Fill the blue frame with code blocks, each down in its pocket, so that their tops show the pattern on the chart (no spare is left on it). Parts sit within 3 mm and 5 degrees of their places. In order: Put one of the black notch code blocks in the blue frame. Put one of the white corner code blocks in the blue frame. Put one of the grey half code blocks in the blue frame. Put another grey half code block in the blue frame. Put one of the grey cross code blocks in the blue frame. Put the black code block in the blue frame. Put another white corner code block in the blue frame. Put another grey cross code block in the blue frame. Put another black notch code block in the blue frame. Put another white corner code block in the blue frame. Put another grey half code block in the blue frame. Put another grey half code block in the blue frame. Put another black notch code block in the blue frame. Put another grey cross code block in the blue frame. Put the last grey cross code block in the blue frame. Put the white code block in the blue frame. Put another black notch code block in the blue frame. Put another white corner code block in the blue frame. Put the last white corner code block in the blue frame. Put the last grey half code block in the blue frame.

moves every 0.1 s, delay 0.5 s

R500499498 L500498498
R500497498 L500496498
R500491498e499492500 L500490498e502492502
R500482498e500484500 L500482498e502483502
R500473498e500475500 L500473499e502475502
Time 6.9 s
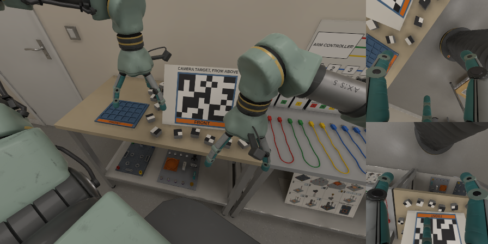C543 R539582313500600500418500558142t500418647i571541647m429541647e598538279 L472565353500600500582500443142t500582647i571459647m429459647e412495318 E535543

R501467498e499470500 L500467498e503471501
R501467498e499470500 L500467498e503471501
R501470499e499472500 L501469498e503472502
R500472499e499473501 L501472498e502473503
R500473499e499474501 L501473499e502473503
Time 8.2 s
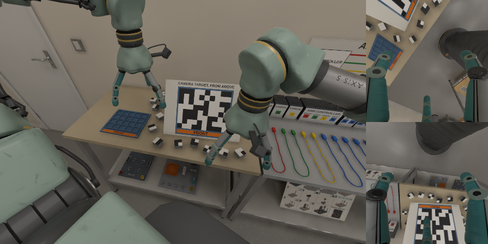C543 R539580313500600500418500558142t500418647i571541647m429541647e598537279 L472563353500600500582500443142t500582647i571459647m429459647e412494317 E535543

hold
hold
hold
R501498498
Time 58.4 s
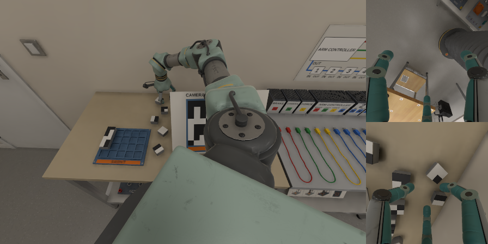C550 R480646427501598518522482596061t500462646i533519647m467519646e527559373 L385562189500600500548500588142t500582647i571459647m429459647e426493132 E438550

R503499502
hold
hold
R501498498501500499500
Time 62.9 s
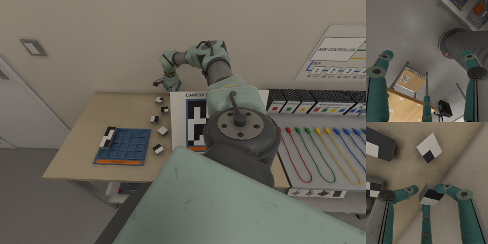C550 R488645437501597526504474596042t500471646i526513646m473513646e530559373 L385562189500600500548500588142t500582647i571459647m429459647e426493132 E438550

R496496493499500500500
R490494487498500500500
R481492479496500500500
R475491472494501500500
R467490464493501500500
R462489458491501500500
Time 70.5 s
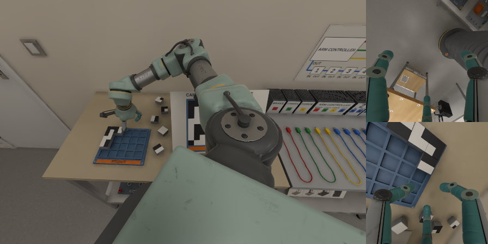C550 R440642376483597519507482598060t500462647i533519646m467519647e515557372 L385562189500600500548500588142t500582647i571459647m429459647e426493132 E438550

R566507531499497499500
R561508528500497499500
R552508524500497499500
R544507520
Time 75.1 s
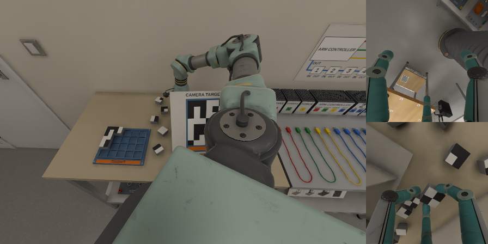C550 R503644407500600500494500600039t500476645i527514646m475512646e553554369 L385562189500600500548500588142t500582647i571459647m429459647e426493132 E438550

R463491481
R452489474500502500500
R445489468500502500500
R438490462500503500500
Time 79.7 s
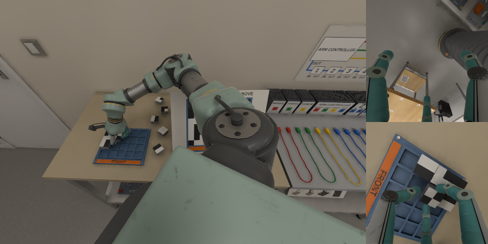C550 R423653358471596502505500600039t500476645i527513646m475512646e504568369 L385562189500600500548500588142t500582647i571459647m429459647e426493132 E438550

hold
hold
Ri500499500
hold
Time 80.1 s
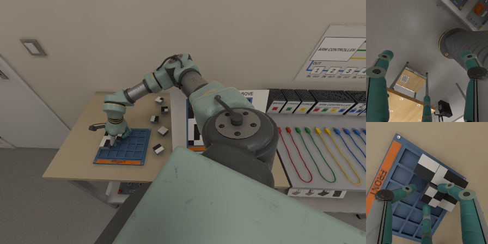C550 R423653358471596502505500600054t500465646i531517646m470517646e504568369 L385562189500600500548500588142t500582647i571459647m429459647e426493132 E438550

hold
R501494499
R501489499e498492501
R501484499
R502481500499500500500
R508482504499501499500
R515484510499503498500
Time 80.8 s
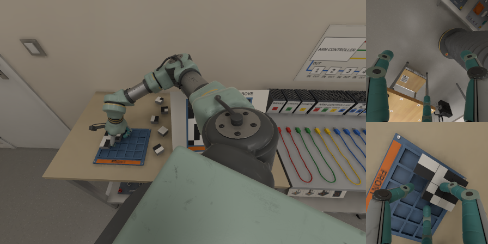C550 R423653358471596502505500600060t500462646i534519646m467519646e504568369 L385562189500600500548500588142t500582647i571459647m429459647e426493132 E438550

R525487517499504496500
R534489523498506494500
R544492530498507493500
R551493535498508492500
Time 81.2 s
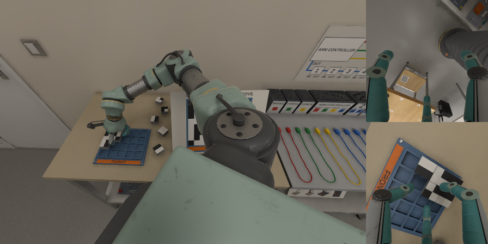C550 R423648358471596501505500600060t500462646i534519646m467519646e505565369 L385563189500600500548500588142t500582647i571459647m429459647e426493132 E438550

R558494540498509491500
R563494542498510489500
R567495543498511489500
R568495541498511489500
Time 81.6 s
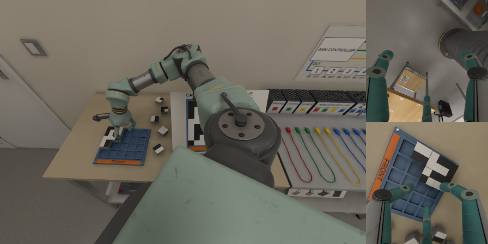C550 R432644364476597501510501599060t500462646i534519646m467519646e511562371 L385563189500600500548500588142t500582647i571459647m429459647e426493132 E438550

R570495539499512490500
R571496536499511491500
R573497533500511494500
R574498531500511496500
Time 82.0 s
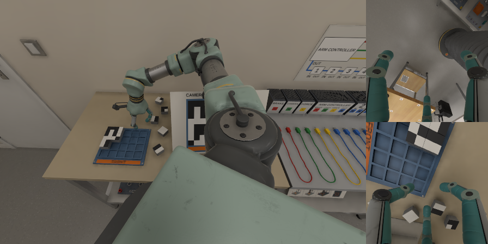C550 R453643378487599501521502598060t500462646i534519646m467519646e524558373 L385562189500600500548500588142t500582647i571459647m429459647e426493132 E438550

R576498527500511498500
R577499524500511499500
R578499520500511500500
R579500517500511500500
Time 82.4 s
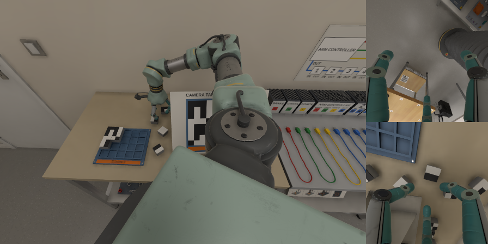C550 R477641391498600500535501594060t500462646i534519646m467519646e539555372 L385562189500600500548500588142t500582647i571459647m429459647e426493132 E438550

R579501513500511500500
R580501511500511500500e541495478 Le498500503
R580502508500511500500
R580502506501511500500
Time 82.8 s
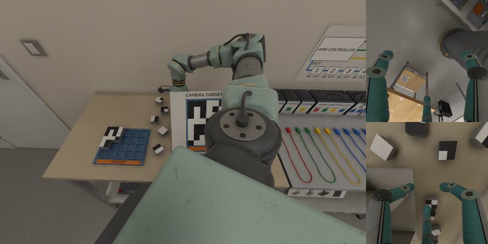C550 R503641401500600500547500588060t500462646i534519646m467519646e556553368 L385562189500600500548500588142t500582647i571459647m429459647e426493132 E438550

R580503503500511500500
R581503501500512499500e529497479
R581504499500512500500e526500480
R580505498500511500500e523503480 Le499501501
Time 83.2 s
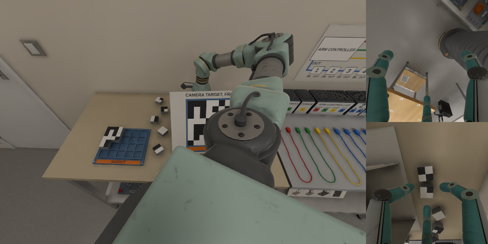C550 R531642406500600500558501581060t500462646i534519646m467519646e572550361 L384562189500600500548500588142t500582647i571459647m429459647e425493132 E438550

R575504497501510500500e518503482
R568504496501509499500e514506486
R559504496500508499500
R550504496500507500500
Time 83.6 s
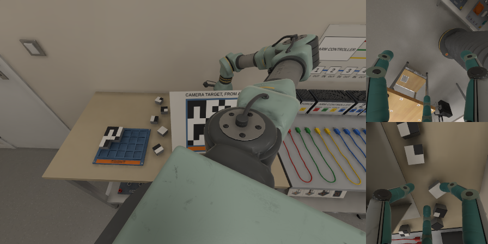C550 R559643407500600499569501572060t500462646i534519646m467519646e583548353 L384562189500600500548500588142t500582647i571459647m429459647e425492132 E438550

R539503496500506500500
R530502496
R521501497500503499500
R514500498
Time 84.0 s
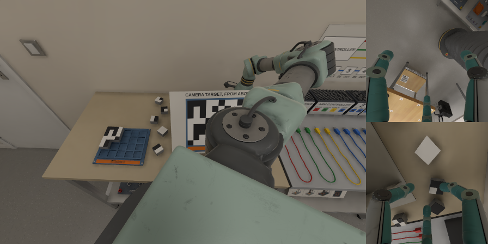C550 R584646406500600500577500563060t500462646i534519646m467519646e590550347 L384562189500600500548500588142t500582647i571459647m429459647e425493132 E438550

R508499499
R504498499
hold
hold
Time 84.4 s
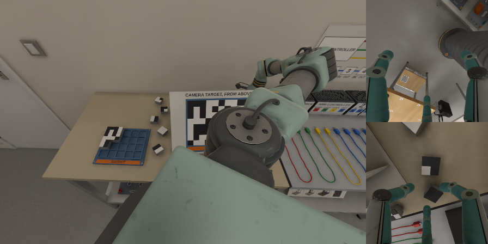C550 R598648405499600500581501558060t500462646i534519646m467519646e592553345 L384562189500600500548500588142t500582647i571459647m429459647e425493132 E438550

hold
hold
hold
R500499498
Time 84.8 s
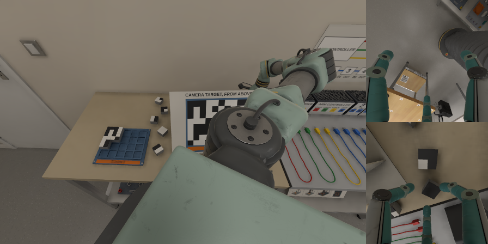C550 R601648405500600499582500557060t500462646i534519646m467519646e592553345 L384562189500600500548500588142t500582647i571459647m429459647e425493132 E438550

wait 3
R499504498
R499509498501501500500
R499515498
R500516499t500502500i498499500m502499500
R500515499t500503499i496498499m504498499
R500511499t500503500i498499500m502499500
R500506499t500501500
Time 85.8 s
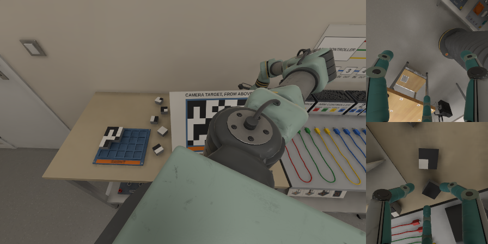C550 R600649405500600500582500557060t500462646i534519646m467519646e592553345 L384562189500600500548500588142t500582647i571459647m429459647e425493132 E438550

R501502499t500503500i496498500m504498500
R501500499t500504500i496498500m504498500
R502499499
Rt500504501i497498501m503498501
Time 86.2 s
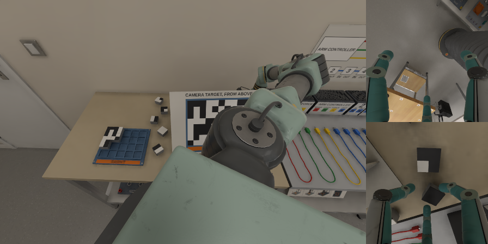C550 R600655404500600500582500557056t500464646i531517646m469518646e590557346 L384562189500600500548500588142t500582647i571459647m429459647e425493132 E438550

R501498500t500504501i497499501m503498501
R501496500t500501500i500501500m501499500
R501493499t500502498i496498498m504498498
R501484499t500502499i495498498m505497498
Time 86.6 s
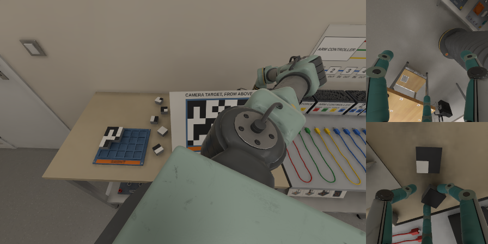C550 R600656404500600500582500557048t500468646i528516646m472516646e590559346 L384562189500600500548500588142t500582647i571459647m429459647e425493132 E438550

R501475498t500504499i493497498m507497498
R500468498
R500468498
R500477499i494498499
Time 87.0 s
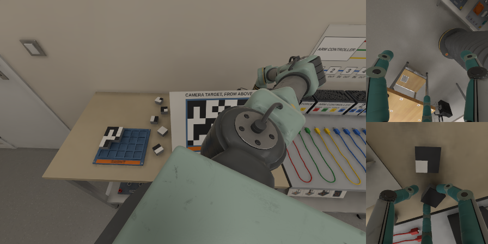C550 R601656405500600500582500557045t500471647i527515647m473515647e590559346 L384562189500600500548500588142t500582647i571459647m429459647e425493132 E438550

R500487499
hold
R501498499
hold
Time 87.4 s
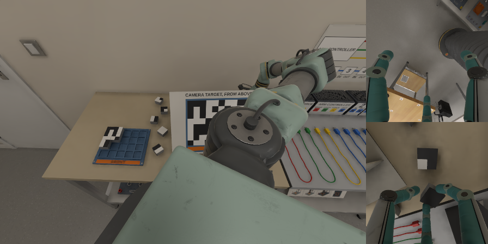C550 R601648405500600500582500557040t500475645i526514646m474513646e592554345 L384562189500600500548500588142t500582647i571459647m429459647e425493132 E438550

R499498498
R492497497500499501500e502500498
R484496496500498500500e503498497
R472496495500496500500
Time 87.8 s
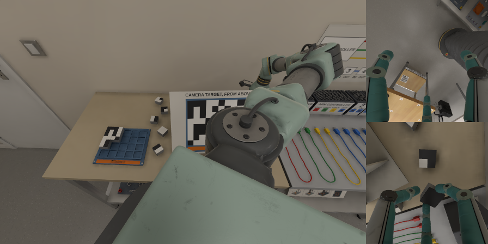C550 R601644405500600500582500557039t500475645i527513646m474513646e593550344 L384562189500600500548500588142t500582647i571459647m429459647e425493132 E438550

R461495494500495500500
R449494493500493500500
R440493492500492500500
R432492492500490500500
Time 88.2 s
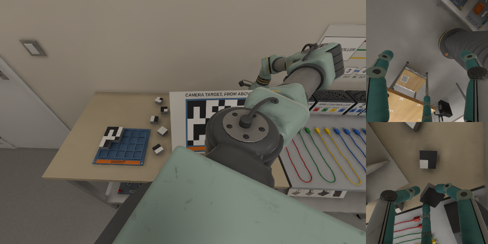C550 R599643405500600500582500557039t500475645i527513646m474513646e593550344 L384562189500600500548500588142t500582647i571459647m429459647e425493132 E438550

R426492492500490501500e487495513
R423493494500490501500e483500516
R422493495500490501500e478506521
R423494496500489500500
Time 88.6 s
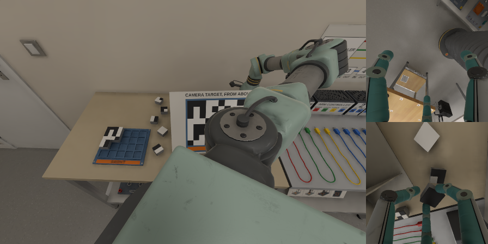C550 R585642403500600500578500562039t500475645i527513646m474513646e593547343 L384562189500600500548500588142t500582647i571459647m429459647e425493132 E438550

R423494497500489500500
R423495498500489500500
R423496498500490500500
R422496498500490500500
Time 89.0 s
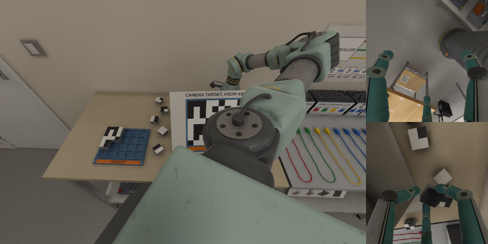C550 R559640401500600500570500571039t500475645i527513646m474513646e589544348 L384562189500600500548500588142t500582647i571459647m429459647e425493132 E438550

R422496497500490500500
R423497495500489501500
R423497492500489501500
R424498488500489501500
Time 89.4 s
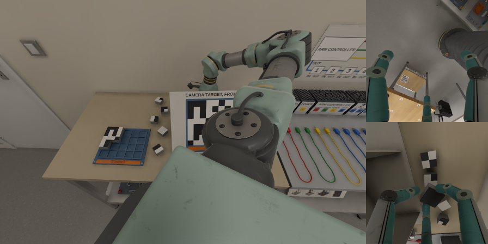C550 R532639401500600500560500580039t500475645i527513646m474513646e579547356 L384562189500600500548500588142t500582647i571459647m429459647e425493132 E438550

R424498483501489500500e442510516
R427499476501490500500
R429499470501490501500
R432500463501489504500
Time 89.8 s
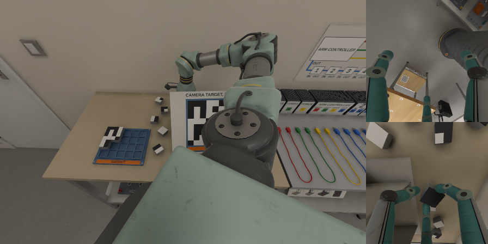C550 R505638400500600500550500587039t500475645i527513646m474513646e563551365 L384562189500600500548500588142t500582647i571459647m429459647e425493132 E438550

R435501458501489507500
R439501453502489509500
R442502450502490510500
R445503447502490511500
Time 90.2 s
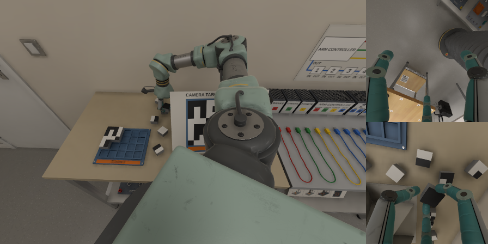C550 R479638395500600500538500593039t500475645i527513646m474513646e544555371 L385562189500600500548500588142t500582647i571459647m429459647e426493132 E438550

R447503446502490511500
R451503447503490510500
R456503450503491509500
R463503456503492508500
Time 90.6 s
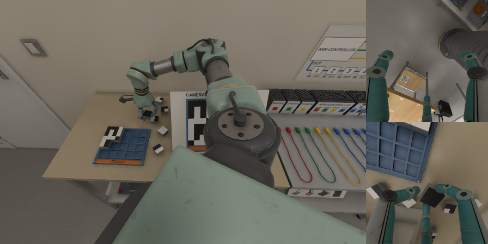C550 R456639381492600502525500597039t500475645i527513646m474513646e529558373 L385562189500600500548500588142t500582647i571459647m429459647e426493132 E438550

R469503463502493507500
R477502471502495505500
R483501477501496504500
R489500484501498503500
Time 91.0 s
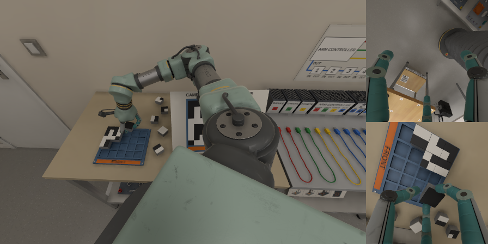C550 R437641363480598503514500599039t500475645i527513646m474513646e517563372 L385562189500600500548500588142t500582647i571459647m429459647e426493132 E438550

R493500490501498502500
R496499494
hold
hold
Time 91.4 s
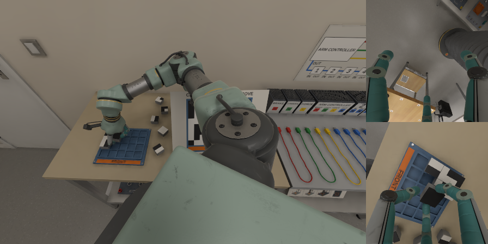C550 R426642350473596504506498600039t500475645i527513646m474513646e507566370 L385562189500600500548500588142t500582647i571459647m429459647e426493132 E438550

hold
hold
hold
R502499500
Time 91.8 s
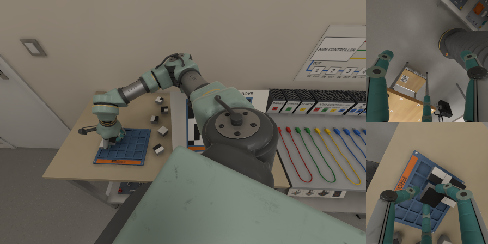C550 R423642347471596504504497600039t500475645i527513646m474513646e504568369 L385562189500600500548500588142t500582647i571459647m429459647e426493132 E438550

R502499501
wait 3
R501505499500501500500
R501512499501502501500
R501517499
R501517500
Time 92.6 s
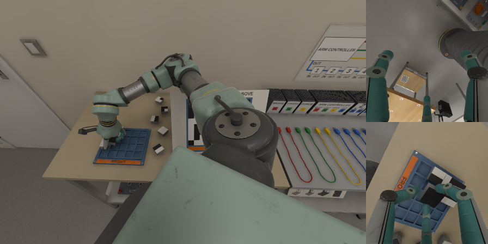C550 R423642347471596504504497600039t500475645i527513646m474513646e504568369 L385562189500600500548500588142t500582647i571459647m429459647e426493132 E438550

R500514501
R500512502
R500508501
R500505501
R500503499
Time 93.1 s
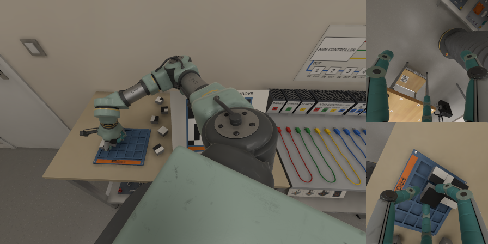C550 R423646347470595505505496600039t500475645i527513646m474513646e504570368 L385562189500600500548500588142t500582647i571459647m429459647e426493132 E438550

R501503499
R502502499
R502501500
R502500499t500498500i496500499m504500499
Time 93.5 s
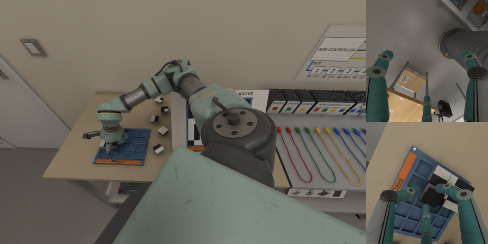C550 R423651348470595506506496600039t500475645i527513646m474513646e503573367 L385562189500600500548500588142t500582647i571459647m429459647e426493132 E438550

Rt500495501i499502500m500502500
Rt500488501i506506500m493506500
Rt500489501i506506500m493506500
Ri506505500m493505500
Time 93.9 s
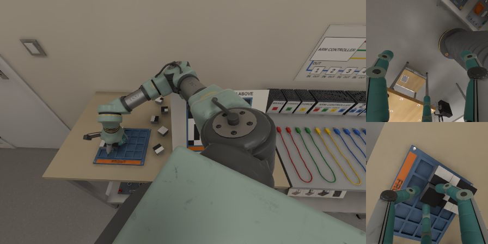C550 R422653347470595506505496600039t500475645i527513646m474513646e503574367 L385562189500600500548500588142t500582647i571459647m429459647e426493132 E438550

Ri503502500m497502500
Ri501500500
hold
hold
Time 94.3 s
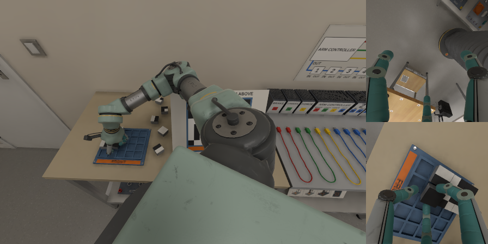C550 R423653347470595506506496600046t500470646i528515647m473515646e503574367 L385562189500600500548500588142t500582647i571459647m429459647e426493132 E438550

R501494499
R501490499
R501484499
R502482501
R505482507499501498500
R509483515499502497500
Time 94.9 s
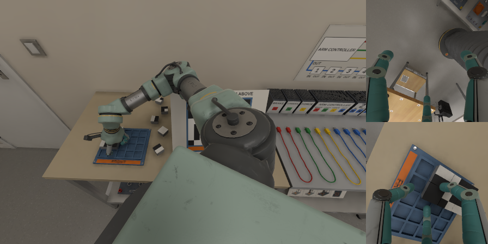C550 R423653347470595506506496600060t500462646i533519647m467519646e503574367 L385562189500600500548500588142t500582647i571459647m429459647e426493132 E438550

R514485527498504495500
R520487537497505493500
R525489547497507491500
R529491555497508490500
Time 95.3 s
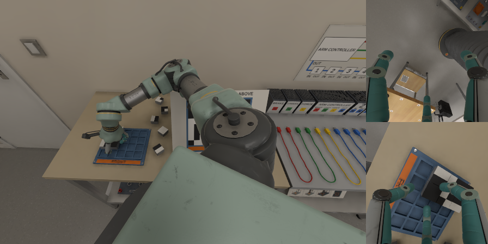C550 R423649347470595506506496600060t500462646i533519647m467519646e503572368 L385562189500600500548500588142t500582647i571459647m429459647e426493132 E438550

R533493562497509488500
R536495567497510487500
R537497570499510486500
R537500570503510486500
